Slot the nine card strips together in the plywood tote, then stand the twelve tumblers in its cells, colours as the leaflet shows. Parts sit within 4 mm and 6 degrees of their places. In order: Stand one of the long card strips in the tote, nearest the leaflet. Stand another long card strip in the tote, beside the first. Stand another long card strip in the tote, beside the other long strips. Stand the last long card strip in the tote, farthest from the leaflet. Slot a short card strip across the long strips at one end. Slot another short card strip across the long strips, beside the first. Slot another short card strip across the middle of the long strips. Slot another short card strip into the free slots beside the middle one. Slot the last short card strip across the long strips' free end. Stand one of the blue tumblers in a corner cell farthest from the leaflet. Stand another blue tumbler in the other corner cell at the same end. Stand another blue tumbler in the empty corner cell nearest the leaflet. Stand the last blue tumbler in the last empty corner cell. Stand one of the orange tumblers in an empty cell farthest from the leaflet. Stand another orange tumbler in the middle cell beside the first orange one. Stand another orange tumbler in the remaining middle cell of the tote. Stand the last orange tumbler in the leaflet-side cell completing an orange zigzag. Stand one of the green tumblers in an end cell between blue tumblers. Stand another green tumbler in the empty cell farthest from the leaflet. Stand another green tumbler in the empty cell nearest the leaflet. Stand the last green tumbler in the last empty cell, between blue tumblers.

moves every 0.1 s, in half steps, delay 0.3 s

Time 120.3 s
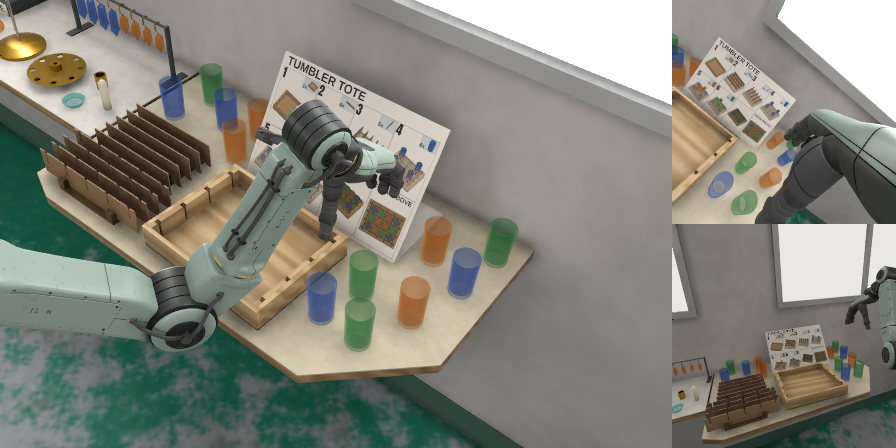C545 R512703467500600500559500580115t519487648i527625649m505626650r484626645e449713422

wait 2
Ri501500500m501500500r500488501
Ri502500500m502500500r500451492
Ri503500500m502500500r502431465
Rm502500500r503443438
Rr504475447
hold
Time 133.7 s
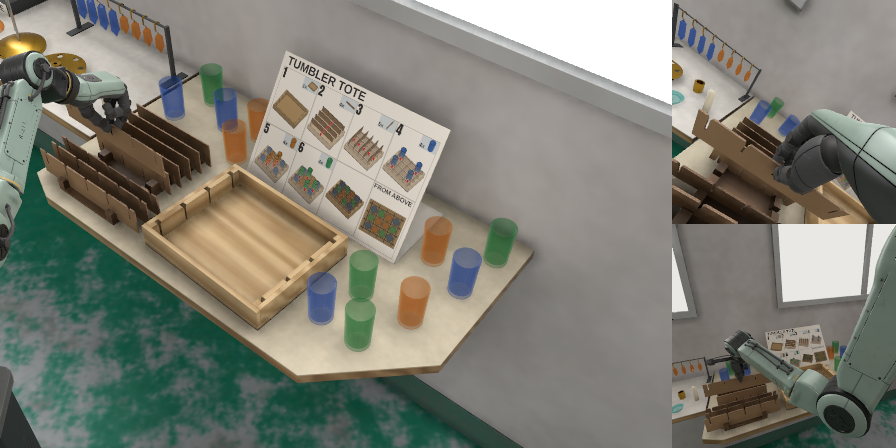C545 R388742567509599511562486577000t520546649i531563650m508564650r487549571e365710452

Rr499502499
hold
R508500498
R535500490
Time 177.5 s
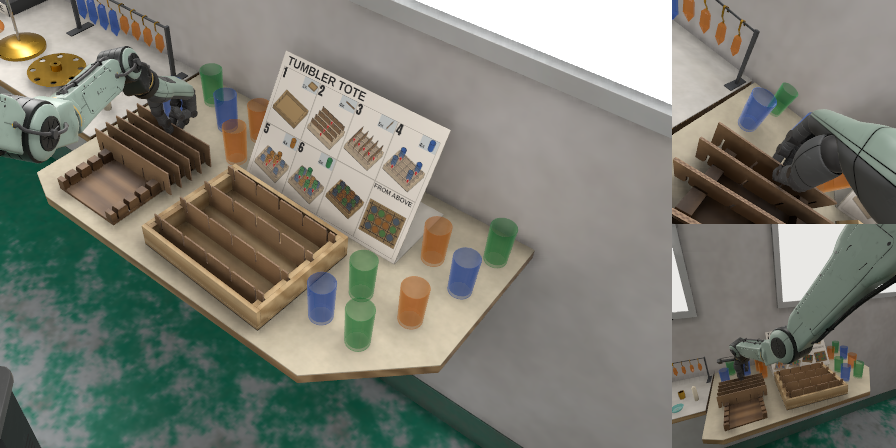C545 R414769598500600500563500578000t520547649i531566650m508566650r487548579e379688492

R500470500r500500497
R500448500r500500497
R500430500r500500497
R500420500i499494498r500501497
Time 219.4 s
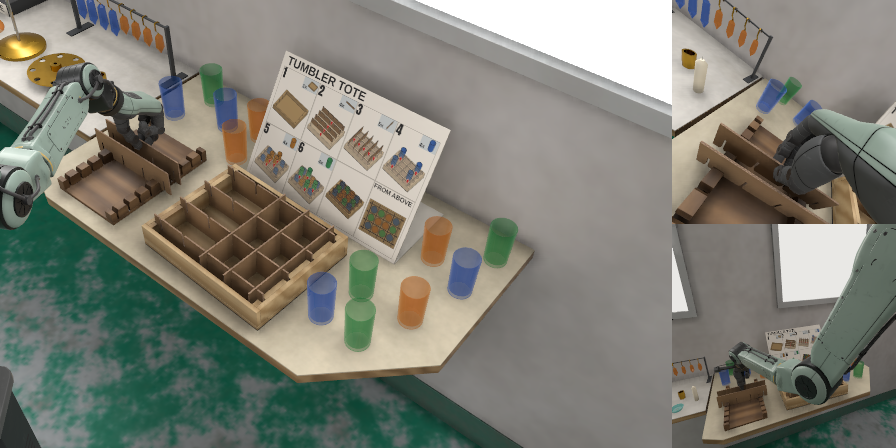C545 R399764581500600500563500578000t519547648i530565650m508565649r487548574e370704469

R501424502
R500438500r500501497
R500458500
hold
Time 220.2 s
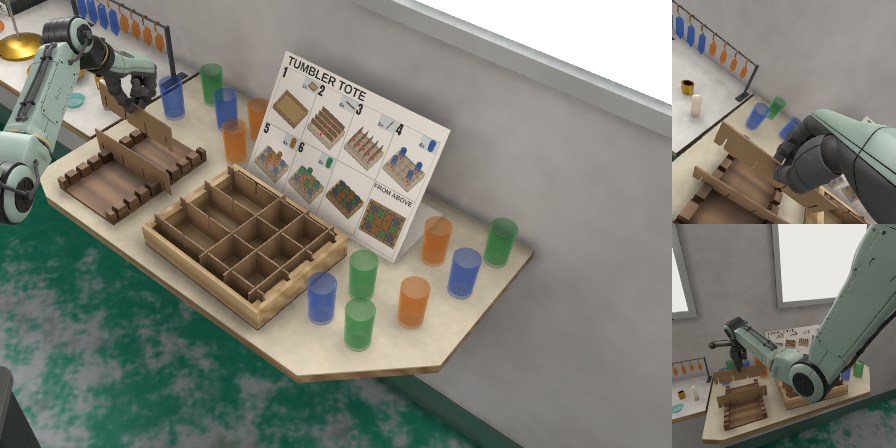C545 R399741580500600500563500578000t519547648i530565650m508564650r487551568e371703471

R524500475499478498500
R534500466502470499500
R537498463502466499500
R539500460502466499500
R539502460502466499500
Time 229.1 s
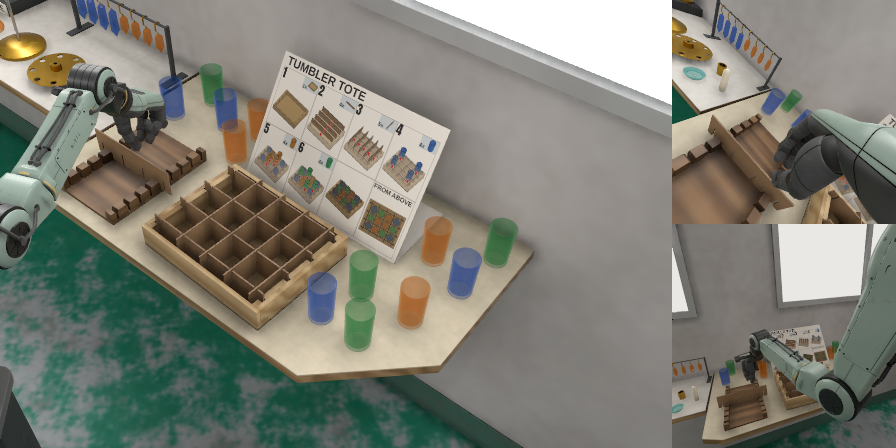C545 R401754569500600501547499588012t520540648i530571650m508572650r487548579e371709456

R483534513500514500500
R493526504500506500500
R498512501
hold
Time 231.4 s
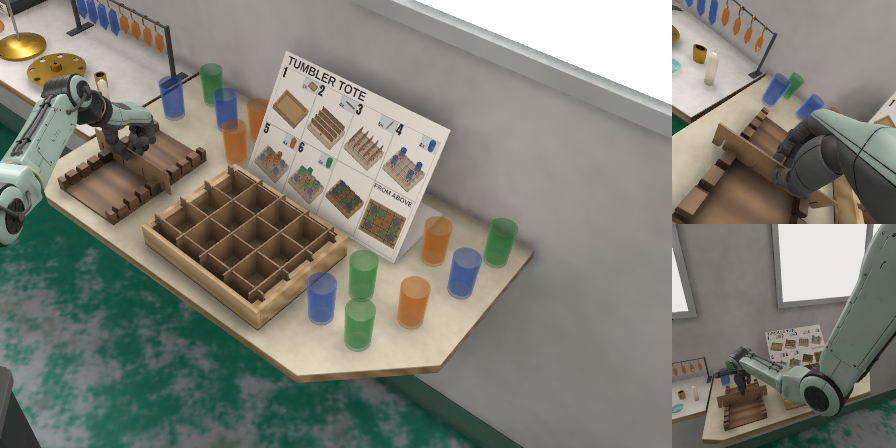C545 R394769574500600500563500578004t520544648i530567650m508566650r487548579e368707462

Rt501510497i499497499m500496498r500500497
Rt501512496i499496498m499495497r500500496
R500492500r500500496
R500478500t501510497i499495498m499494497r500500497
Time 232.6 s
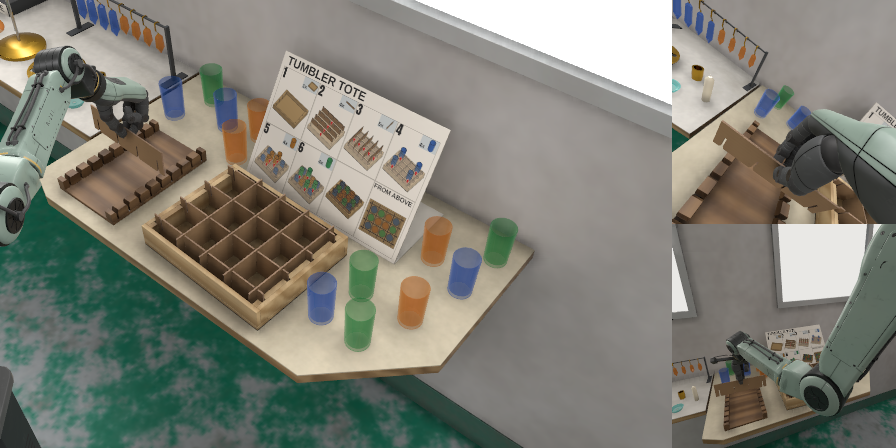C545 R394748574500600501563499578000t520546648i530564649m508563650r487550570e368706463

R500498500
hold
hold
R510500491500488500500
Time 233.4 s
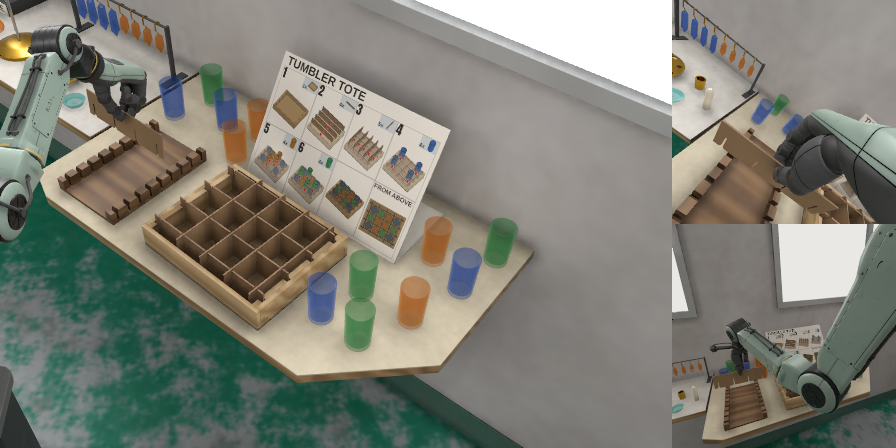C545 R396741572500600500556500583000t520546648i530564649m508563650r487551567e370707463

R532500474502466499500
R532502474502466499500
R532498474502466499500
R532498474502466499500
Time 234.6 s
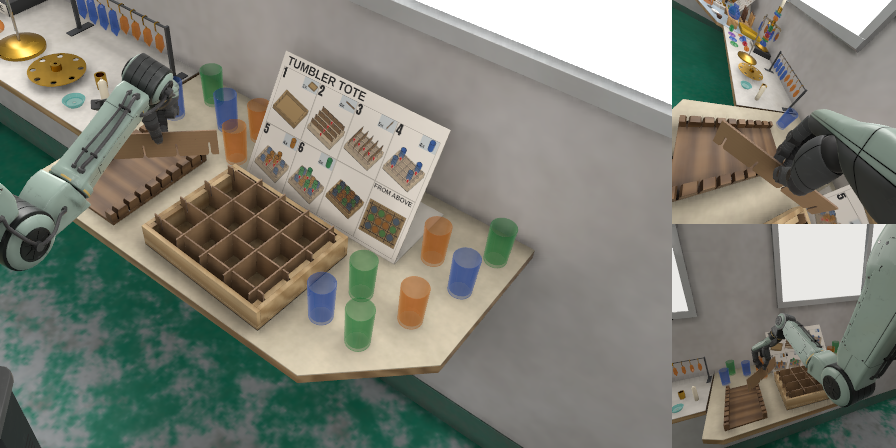C545 R417741555501600505479495598000t520546648i530564649m508563650r487551567e383708454

R532500474500464500500
R532500474499464498500
R534502474499466498500
R534504474500468500500
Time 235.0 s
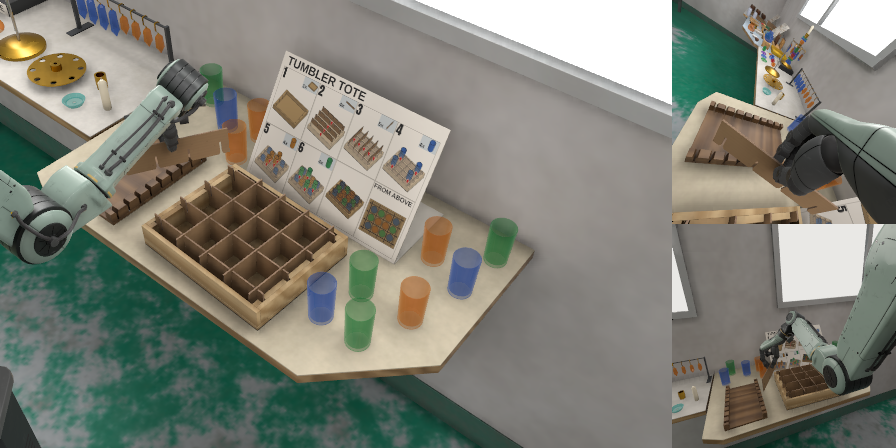C545 R424741549500600506453494588000t520546648i530564649m508563650r487551567e390705457

R532506474500466500500
R528512475500468500500
R526518480499474498500
R515526487499484498500
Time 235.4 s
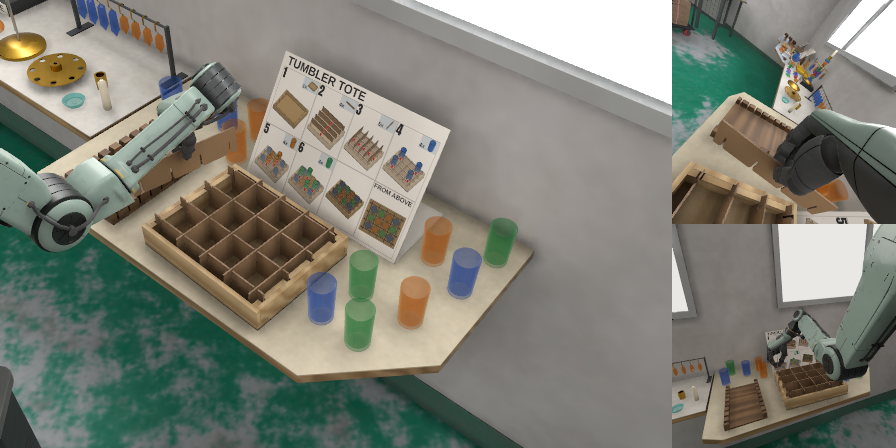C545 R431742544499600507434494575000t520546648i530564649m508563650r487551567e396702459

R507530494500492500500
R501520498
hold
hold
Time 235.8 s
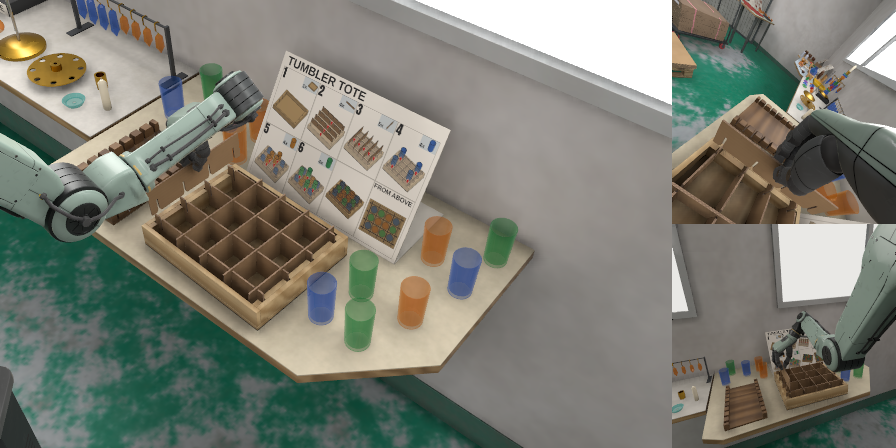C545 R435747540499600507422494562000t520546648i530564649m508563650r487551567e402699462

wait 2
R500510500
R500520500
R500524500
R500524500
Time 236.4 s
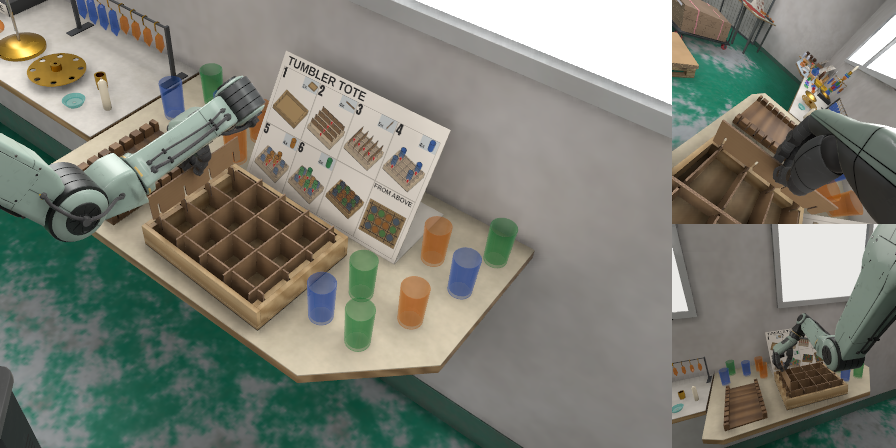C545 R436749540499600507422494562000t520546648i530564649m508563650r487551567e402699462

R500524500502500499500
R500522500
R499516498
R497508497
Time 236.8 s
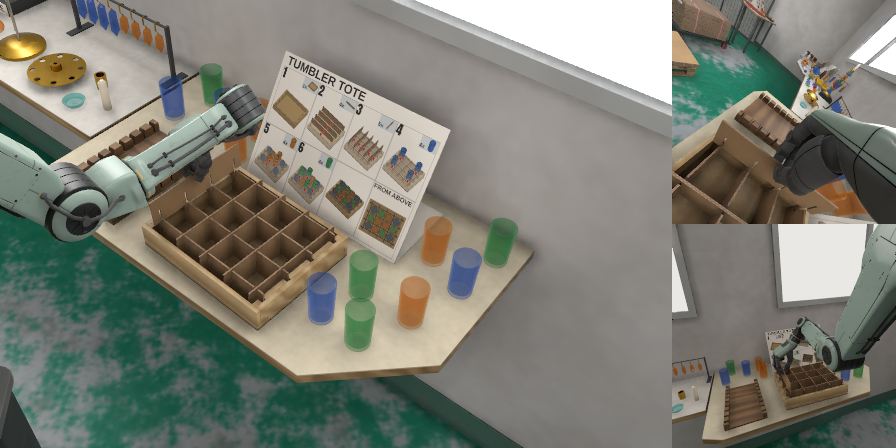C545 R436754540498600507422494562000t520546648i530564649m508563650r487551567e402699461

R498510499499500502500
R501514502497500503500
R503520503495500504500
R504526505495500504500
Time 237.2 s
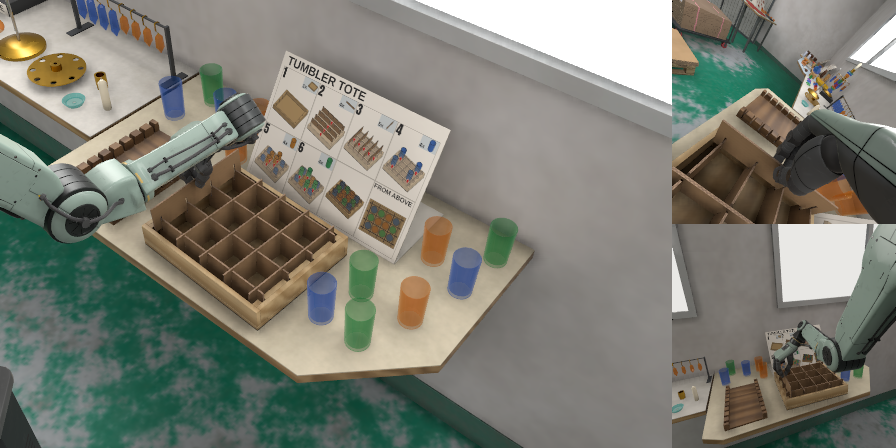C545 R435758540498600508422494562000t520546648i530564649m508563650r487551567e402699461

R503530503
R502528499
R499524498
R499520498
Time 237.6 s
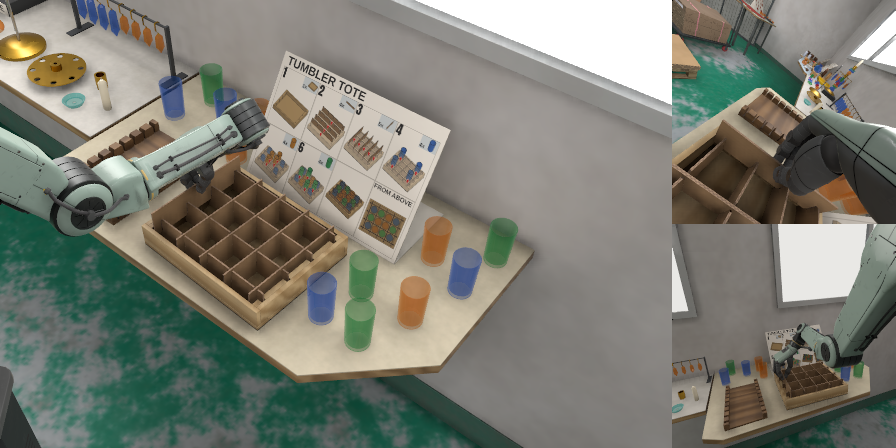C545 R436763541495600504422494562000t520546648i530564649m508563650r487551567e404697464

R500512500
hold
hold
hold
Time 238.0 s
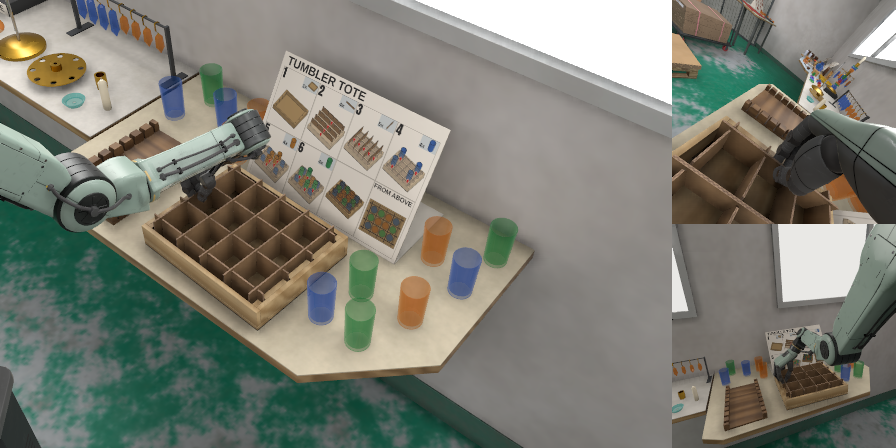C545 R436768540495600504422494562000t520546648i530564649m508563650r487551567e405696464

hold
Rt500505499i500498499m500497499
Rt501500500i500499500m500499500
Rt500499500i500501500m500501500
hold
Rt500499500i500501500m500501500
Ri500502500m500502500
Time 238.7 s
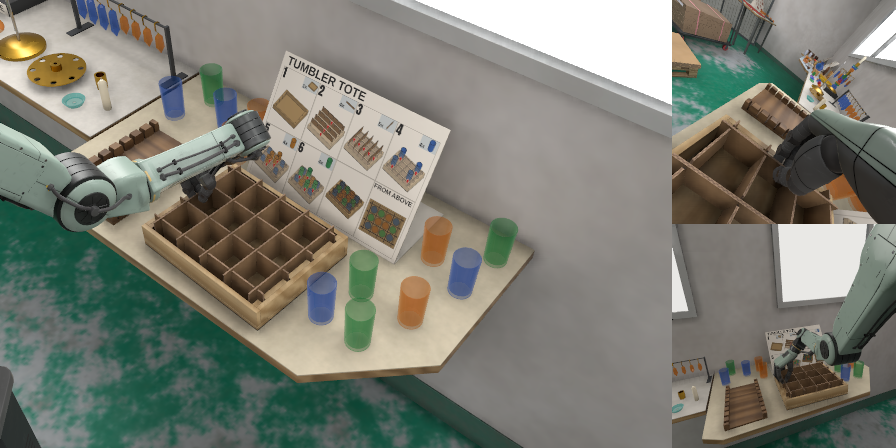C545 R436768540496600505422494562001t520544648i530565650m508564650r487551567e405696464

Rt500497500i500505500m500505500
Ri500505500m500505500
Ri500505500m500505500
Rt500501499
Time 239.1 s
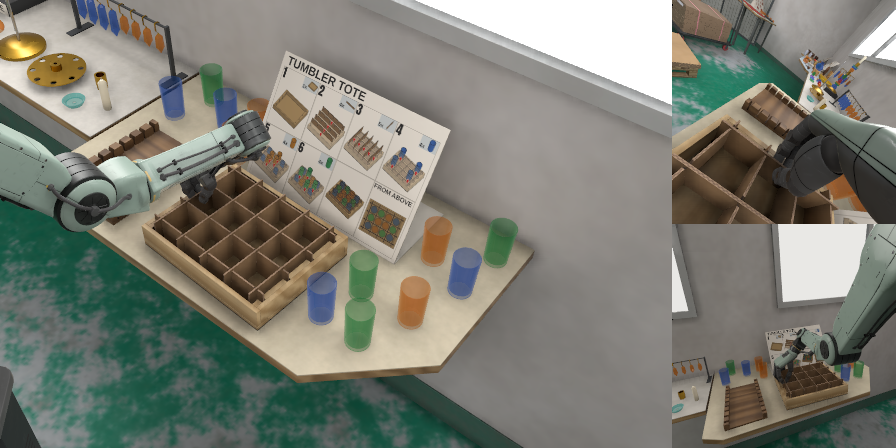C545 R436768540496600504422494562003t520543648i530566649m508565650r487551567e405696464

R500486500t500502500
R500460500i500499501m500500501
R500436500t500500501i500500501m500502501r500498505
R500422500t500498500r500497507
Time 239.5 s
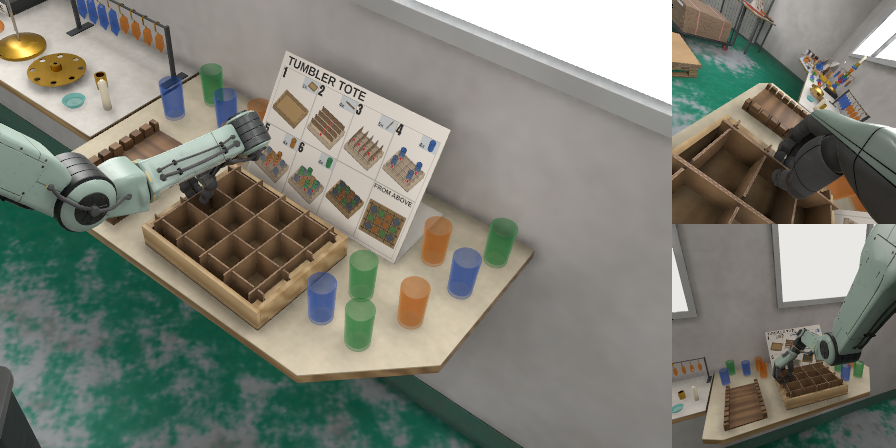C545 R436767540495600504422494562009t520542648i530571649m508570649r487551567e405697464

R501414502m500501500r500498508
R501414502t500498500r500500507
R500420500
R500434500r500500503
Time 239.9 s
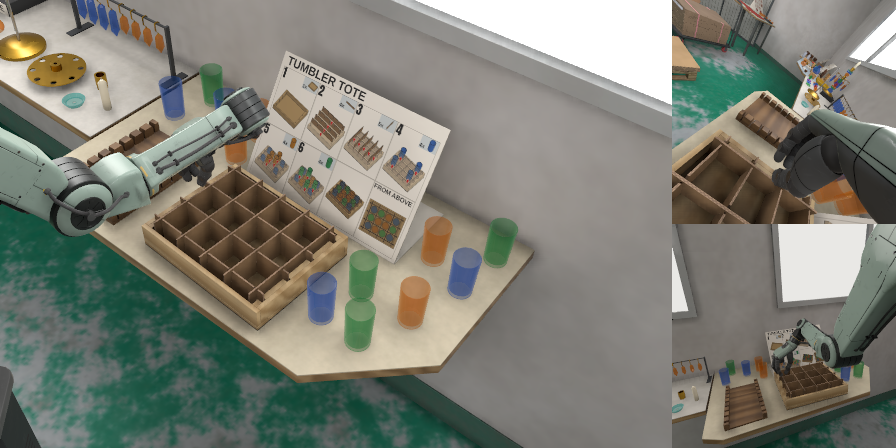C545 R436750540496600505422494562011t520541648i530571650m508572650r487548574e404698463

R501454502
R501480502
R500496500
hold
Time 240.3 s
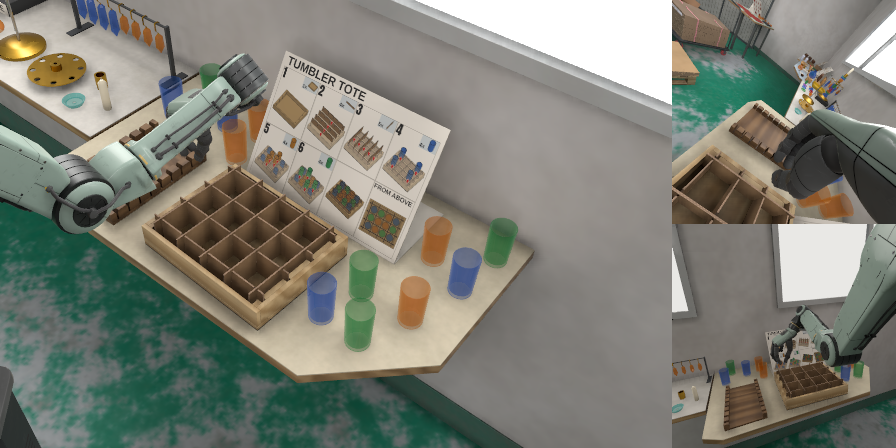C545 R436736540496600505422494562012t520540648i530571650m508572650r487548579e405697464

hold
Rt500498501i501503501m500499499
Rt499487503i500516503m499492493
Rt499470503i498534503m498480471
Rt500461500i491540499m499483454
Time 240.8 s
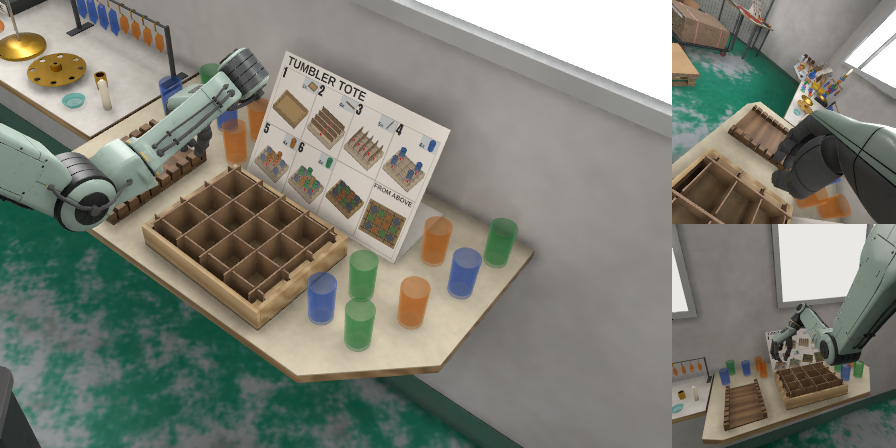C545 R436736540496600504422494562013t520540649i530572650m508572650r487548579e405696464

Rt501463496i492534495m500492454
Rt501475496i493520495m501500475
Ri496509497m501500491
Rm501501496
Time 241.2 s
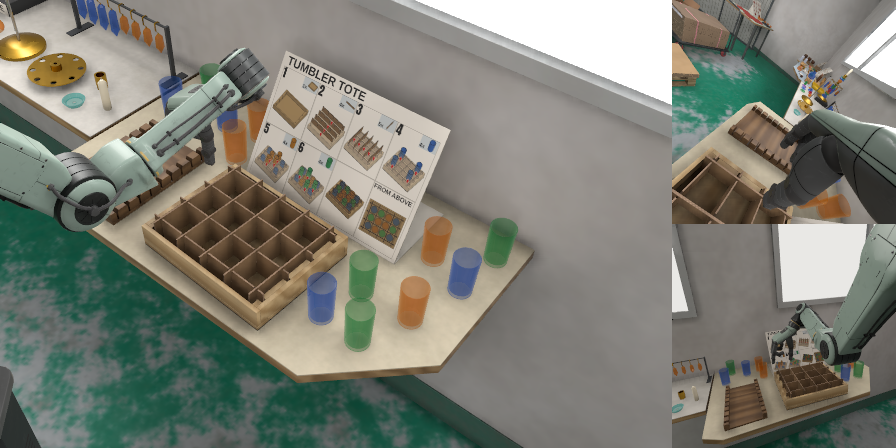C545 R436736540496600504422494562057t519505651i525611652m507551609r487548579e405696464

hold
hold
hold
B501500495
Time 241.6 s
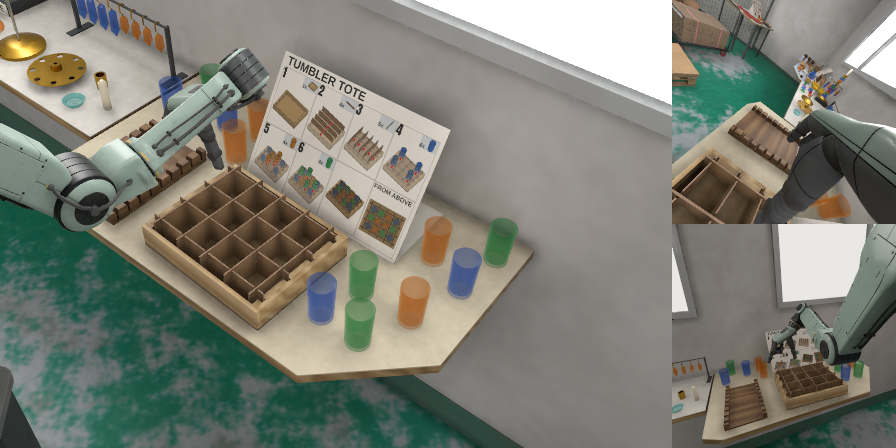C545 R436736540496600504422494562083t520487647i520625648m508553590r487548579e405696464

B502500488
B502500479
B503500471
R501500498 B504500463
B505500457
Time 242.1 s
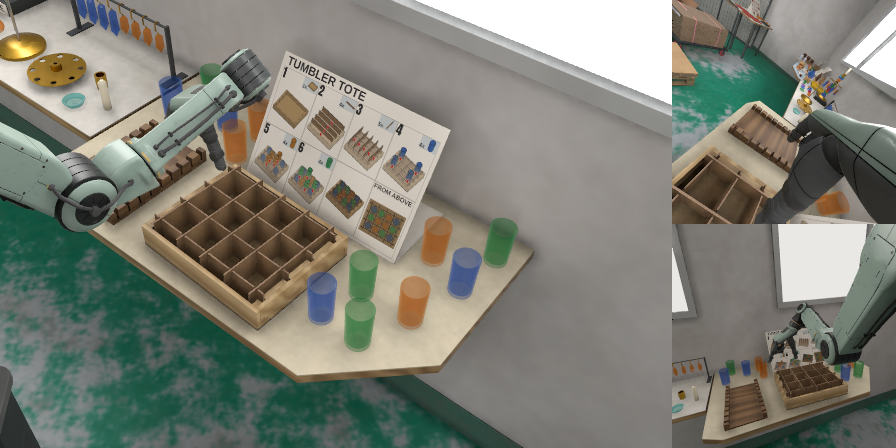C545 R438735540496600504423494563083t520487647i519625648m508553590r487548579e406696464

R502500499 B506500451
B506500446
B506500442
B507500439
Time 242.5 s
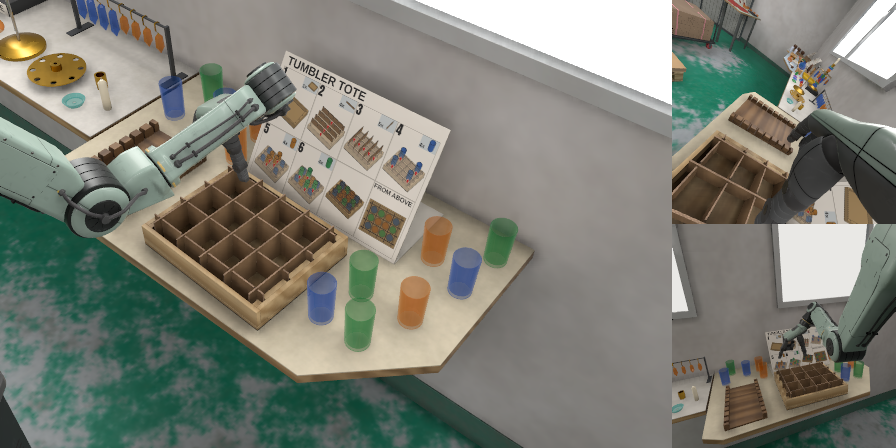C545 R455736531496600505432494573083t520487647i519625648m508553590r487548579e414696460

B508500437
R500500500 B508500435
B507500435
B507499436
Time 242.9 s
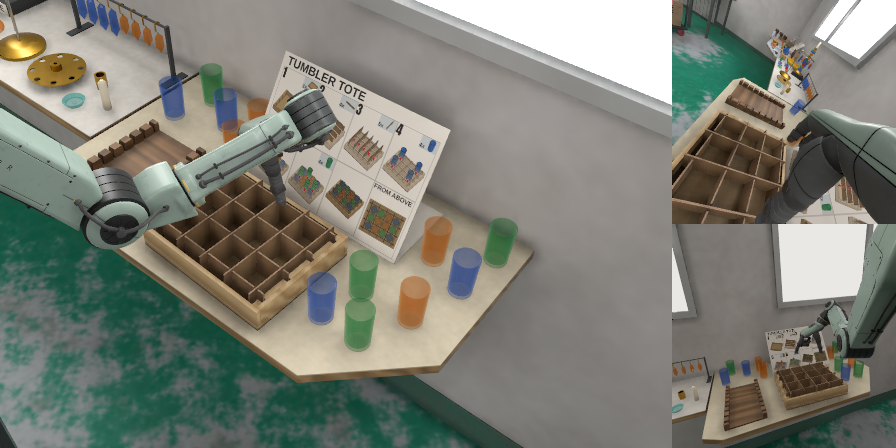C545 R477735515497600506446494584083t520487647i519625648m508553590r487548579e424696453

B507499437
B507500441
B506500446
B506500450
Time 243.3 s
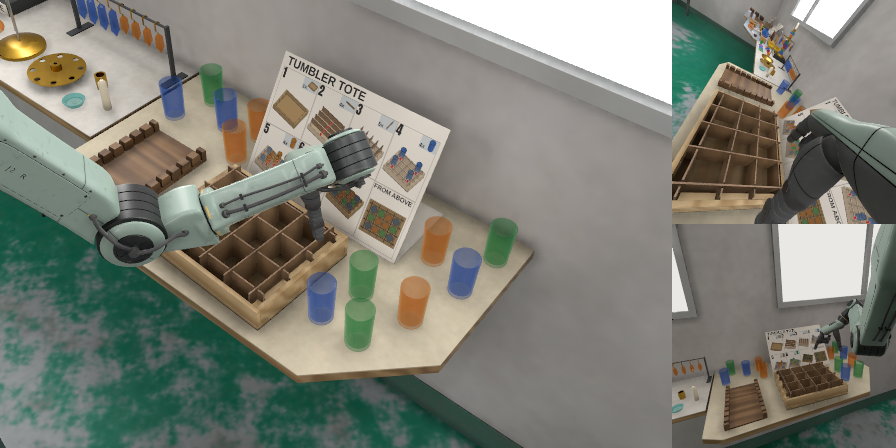C545 R497736494498600506464494593083t520487647i519625648m508553590r487548579e432696443

B506500456
B505500463
B503500469
R499500502 B502500477
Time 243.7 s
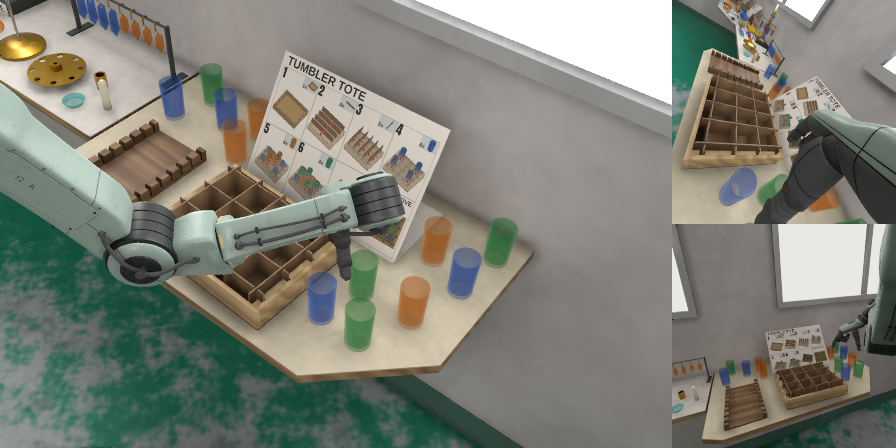C545 R509736474499600506480494598083t520487647i519625648m508553590r487548579e437696435

B502500486
B501500494
R499500502
hold
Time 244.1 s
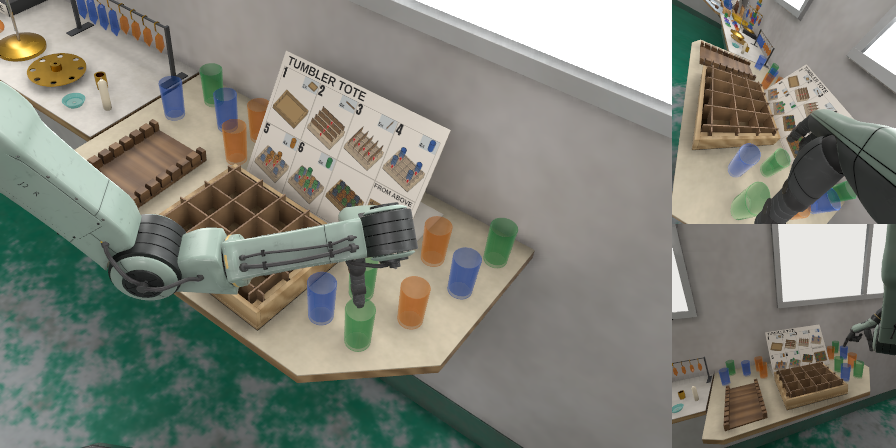C545 R515736463500600506489494599083t520487647i519625648m508553590r487548579e439696431

hold
hold
hold
hold
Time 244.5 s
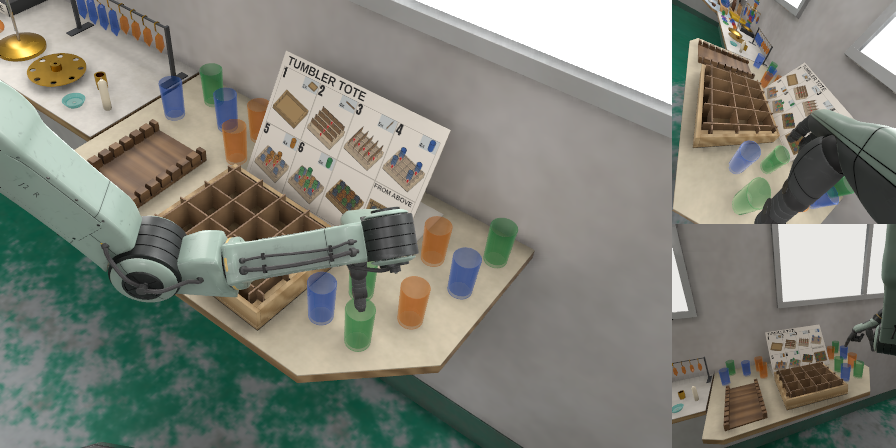C545 R515736462500600506489494599083t520487647i519625648m508553590r487548579e439696431

R500510500e500510500
R500526500e500526500
R500540500e500538500
R500546500e500542500
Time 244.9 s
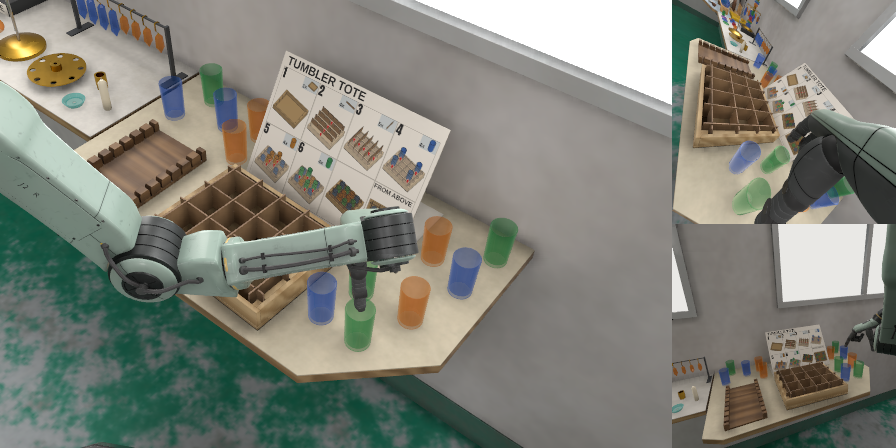C545 R515737462500600506489494599083t520487647i519625648m508553590r487548579e439697431

R500542500e500542500
R500532500e500538500
R499514498e502522499
hold
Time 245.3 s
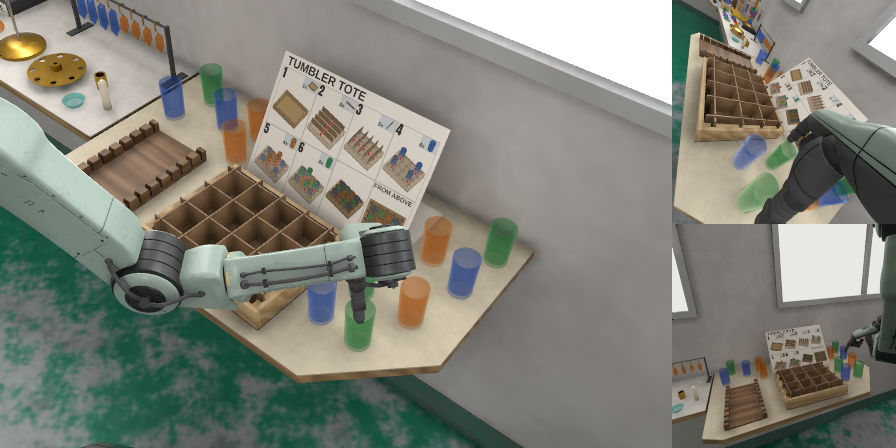C545 R515746462500600506489494599083t520487647i519625648m508553590r487548580e439706431

R500500500
hold
hold
hold
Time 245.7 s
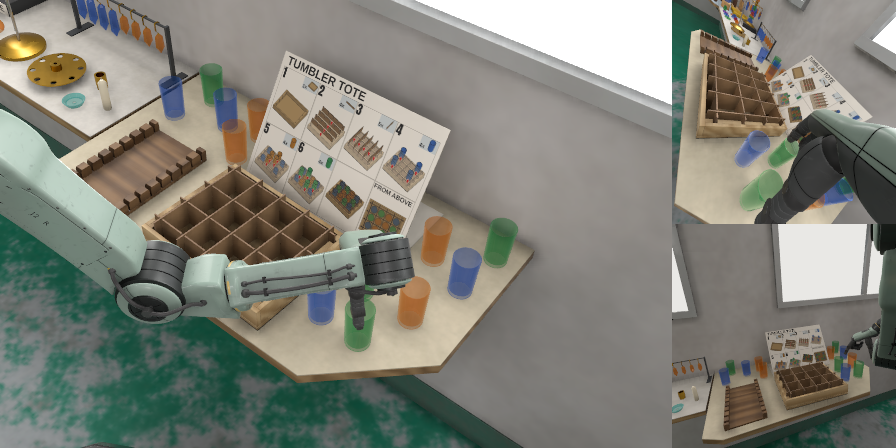C545 R515748462500600506489494599083t520487647i519625648m508553590r487548580e439709431

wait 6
R475500522498504492500t500506502i500493502
R450502543496510485500t500509501i500489502
R437510555495512481500t500511501i500487501
R437518555494510479500t500511500i500489500
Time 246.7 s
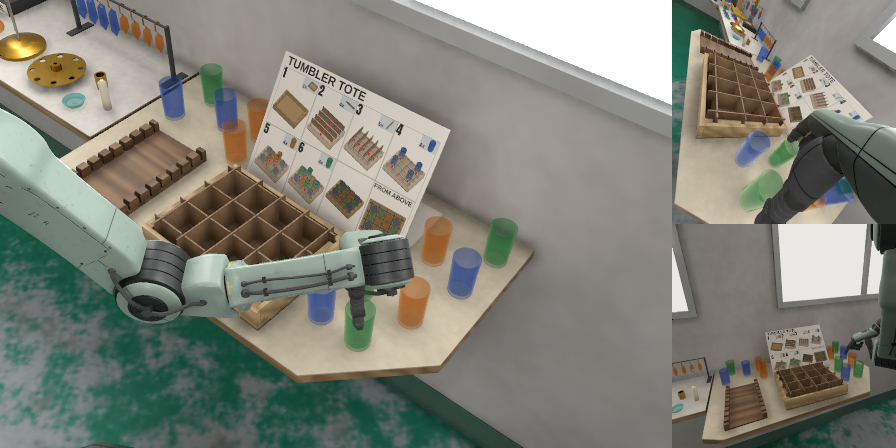C545 R515748463501600506490494599083t520487647i519625648m508553590r487548579e439709431

R455528540496508485500t500510500i500490500
R480532518t500510500i500495500
R495522505t500504500i500495500
R500508500500500500500t500504500
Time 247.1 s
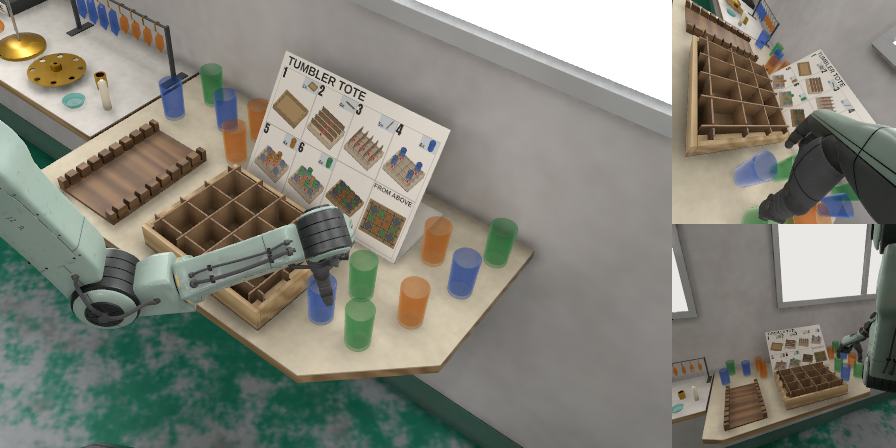C545 R501752475517599500498500600058t520503649i520607650m508553590r487548580e416721436

Rt500503500i500497500
Rt499506500i500494500m500500499r500500499
Rt499500500i500499500r500500501
Rt500501500i500499500r500500501
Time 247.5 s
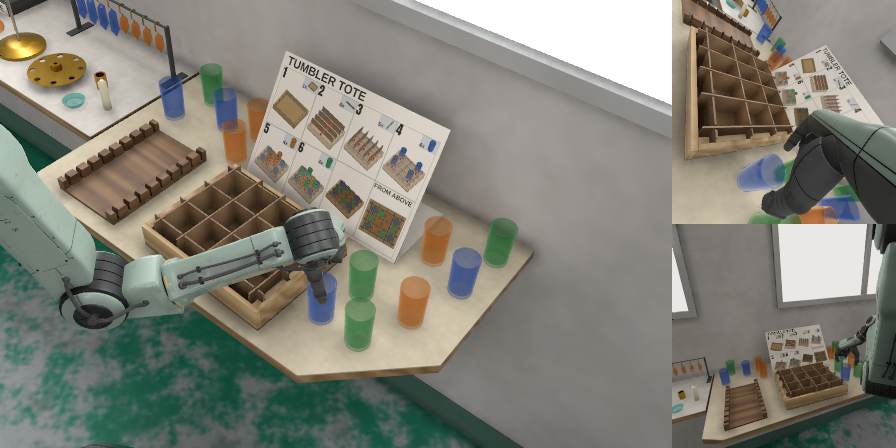C545 R501755475517599500499500600049t520509649i520602650m508553590r487548580e415721436

Rt500499500i500502500
Ri500502500m500500501
R498502501t500501500i500498500
R500516500t500504500i500495500
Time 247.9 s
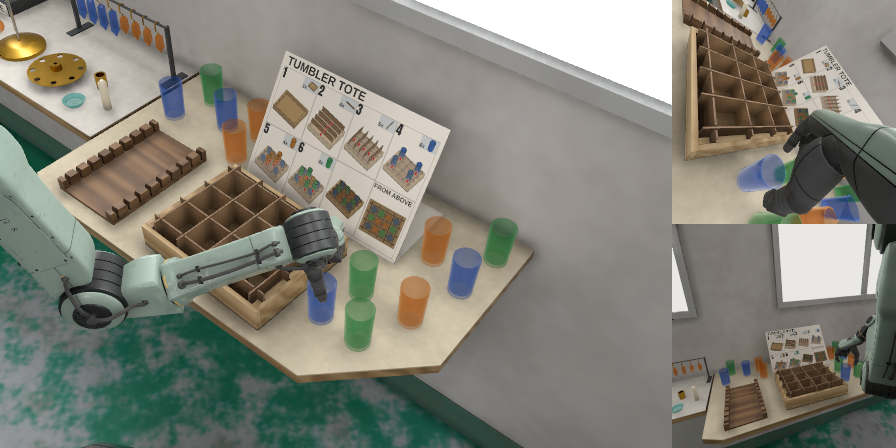C545 R501755475517599500498500600046t520511649i520600650m508553589r487548580e415721436

R502534501t500505500i500495500
R502538499t500505500i500495500
R502530499t500504500i500495500
R500516500t500504500i500495500
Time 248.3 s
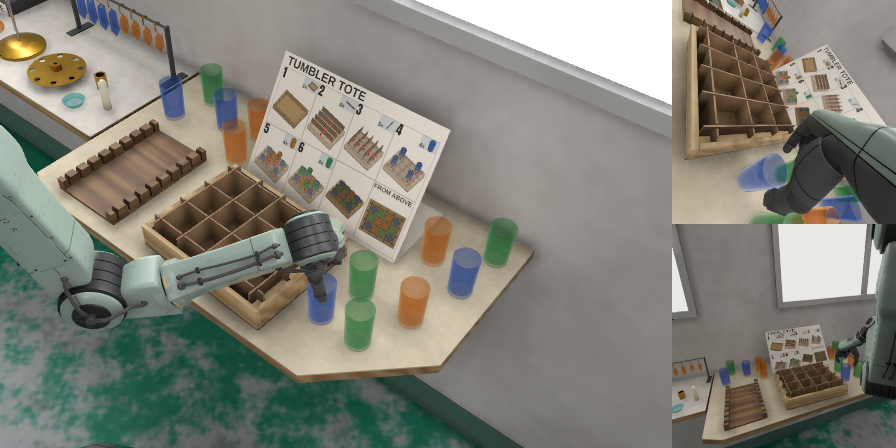C545 R501759475517599500498500600041t520514649i520596650m508553590r487548580e414721436

Rt500504500i500495500
Rt500504500i500495500
Rt500499500i500501500
Rt500504499i500496499m500500499r500500499
